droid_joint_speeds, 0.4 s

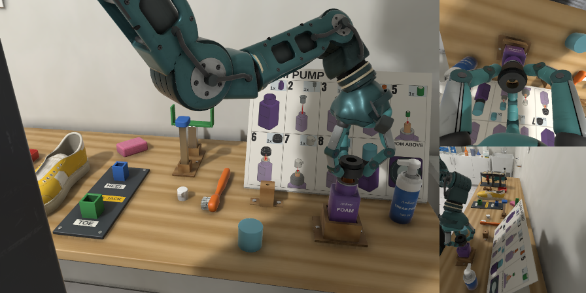R joints 43 25 78 -35 -83 -120, 383 -369 154, 0 1 -100, 26 97 0, 42, tips 0 -30 152, 25 14 152, -26 15 151. Torso joints 840. Base. Camera -249 -270 482, 88 21 -44, 23 -97 -1

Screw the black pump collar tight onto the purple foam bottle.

[0.04, -0.10, 0.09, 0.17, 0.29, -0.42, 0.82, 0.000, 0.000, 0.000, 0.000, 0.000, 0.000, 0.000, 0.000, 0.000, 0.000, 0.000, 0.000, 0.000]
